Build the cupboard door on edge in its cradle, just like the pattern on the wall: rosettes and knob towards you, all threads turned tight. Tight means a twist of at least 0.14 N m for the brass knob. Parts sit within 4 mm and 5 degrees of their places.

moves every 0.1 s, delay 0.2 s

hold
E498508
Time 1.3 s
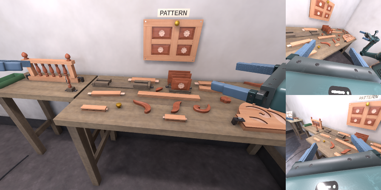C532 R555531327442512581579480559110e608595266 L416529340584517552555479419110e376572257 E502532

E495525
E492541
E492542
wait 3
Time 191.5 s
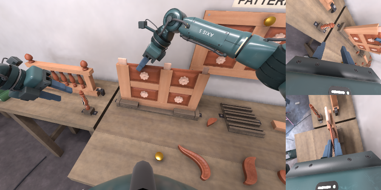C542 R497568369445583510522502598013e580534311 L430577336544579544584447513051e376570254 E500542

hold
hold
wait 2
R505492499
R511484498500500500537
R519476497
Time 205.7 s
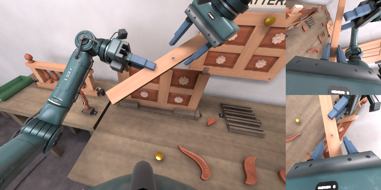C542 R529536338455584529445448565062e614516286 L510548333593521470497422437020e429582298 E500542

R536485495493516505500e518502478
R541501498489524509500e522511476
R538513500486529511500e521514476
R530521500485532512500
R525524501484533512500
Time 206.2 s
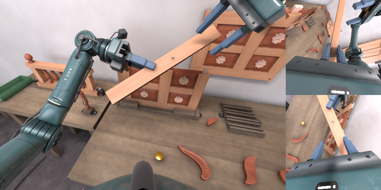C542 R546531336455584531474454585062e623518275 L510548334593521470497422437020e429582298 E500542

R522526501484533513500
R520526501485533513500
R518527501485533513500 L500496502502500500500
R517527501485533514500 L500489505506501502500
R516529501484533514500 L501480510513503506500
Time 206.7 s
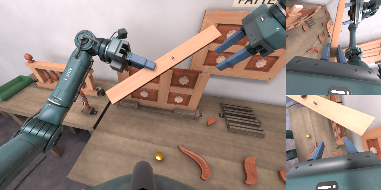C542 R558544336455582535537481591062e630526265 L510547334593521470497423436020e429582299 E500542

R516528500485532514500 L502471515519504509500
R514529500485532515500 L501468520525506511500
R514529500485532516500 L501472524528508513500
R513529501484532515500 L501482526529511515500
R513529501484532515500 L500494527528512516500
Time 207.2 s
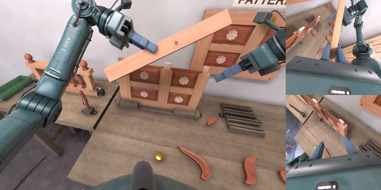C542 R565559337454580539581519556062e634533257 L510534342584547474501450413020e433558310 E500542

R512529501485532515500 L499507527527514516500e512455505
R512528500486530515500 L499520526526516516500
R510523500488525513500 L499527525522515514500
R508517500491519509500 L500529522517512511500
R504510501495512505500 L501525518510508507500
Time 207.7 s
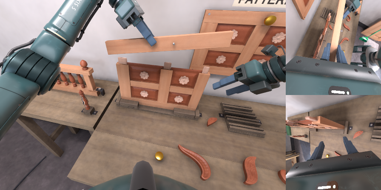C542 R572573337455579542587550500062e636537251 L510539355560578484484492402020e441537312 E500542

L502520514505503503500
R500501500 L502513509
L500506504500500500500
L500501501
hold
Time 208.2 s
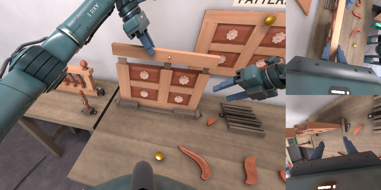C542 R573576337456579543584553488062e636538250 L511548362554583488478500402020e445537312 E500542

hold
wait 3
L499499500499500499500
L499499501
L500499505499500499500
L502500508
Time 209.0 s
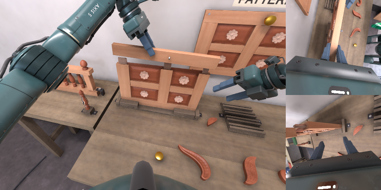C542 R573576337456579543584553489062e636538250 L510548362554583487478500403020e445537312 E500542

L503501510
L502502510
L501502506
L500503503
L500504501
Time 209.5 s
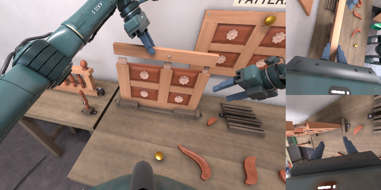C542 R573576337456579543584553489062e636538250 L511549366554583487478499403020e450533312 E500542

L500504500
L500504500
L500503500
L498503500
L497502500
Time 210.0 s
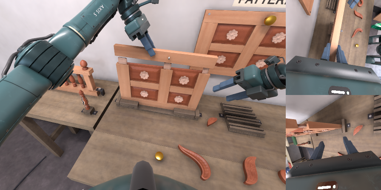C542 R573576337456579543584553489062e636538250 L511551366555583487478499403020e449535312 E500542

L497502500499500499500
L499503500499500498500
L499503500
L499503500500500498500
L500503500
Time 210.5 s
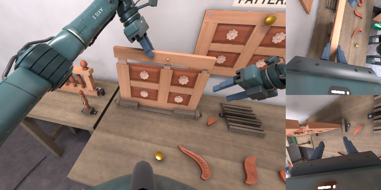C542 R572576337456579543584553489062e636538250 L510553366556582486478499402020e448537312 E500542

L501503500
hold
hold
hold
hold
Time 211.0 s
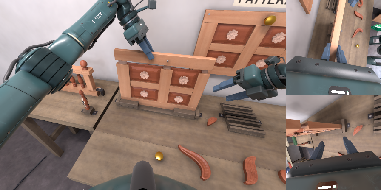C542 R573576337456579543584553489062e636538250 L511554366557581486478499402020e447538312 E500542

hold
L500504500
L500509499
L500512500
L500511500
L500506500
hold
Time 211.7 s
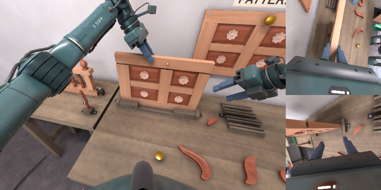C542 R573576337456579543584553489062e636538250 L511558366557581486478499402020e446541312 E500542

hold
R493503496499497498489e498495503
R485507490499493494500
R473513483499487489500
R464518477498483485500
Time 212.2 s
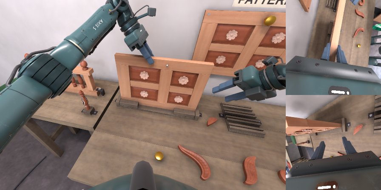C542 R570578335457581541586550492051e636537251 L511559366557581487478499402020e446542313 E500542

R457521472497479483500 L500501500
R454522470497477482500
R453523469497477482500e477485551
R453522469496476483500e469484556
R453522469495475484500e459484559
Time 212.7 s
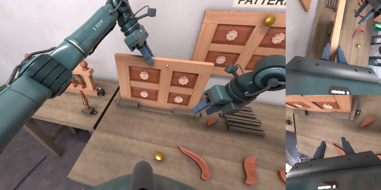C542 R548588321472593524594522524051e629532271 L511559366557581487478499402020e446542313 E500542

R452522468493474485500
R453521469493475486500
R455521470492475487500
R461523474493479489500
R470525480495484492500
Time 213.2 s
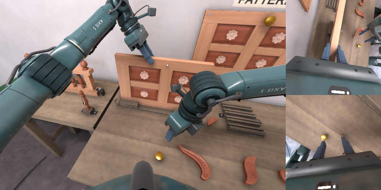C542 R525599305492600505578503562051e602527300 L511559366557581487478499402020e446542313 E500542

R484524489497491496500
R494521496
R500513500
hold
hold
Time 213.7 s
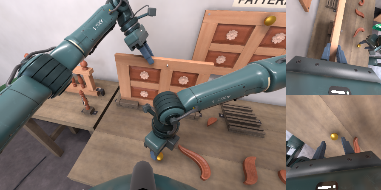C542 R516610300500600500568501574051e587532308 L511559366557581487478499402020e446542313 E500542

hold
hold
R500507500e497500501
R501515500501500499500
R501521500
R501523500
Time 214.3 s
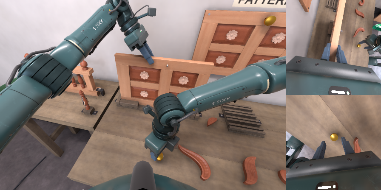C542 R517612300499600500568500574051e587533308 L511559366557581487478499402020e446542313 E500542

R501521500
R500518500
R500510500
R500504500
hold
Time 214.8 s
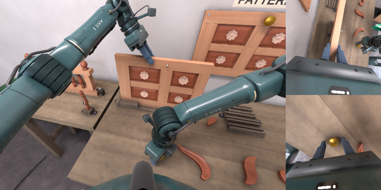C542 R517623300500600500568499574051e585539309 L511559366557581487478499402020e446542313 E500542

R500500500500500500460
R500500500500500500460
R500500500500500500460
R500500500500500500463
hold
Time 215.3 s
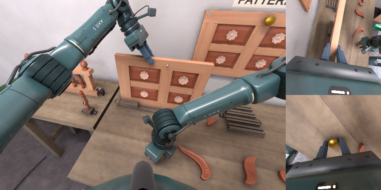C542 R517623300500600501568499574032e585539309 L511559366557581487478499402020e446542313 E500542

hold
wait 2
R500491501
R500481501
R500472503501500500500
R501467508503499499500
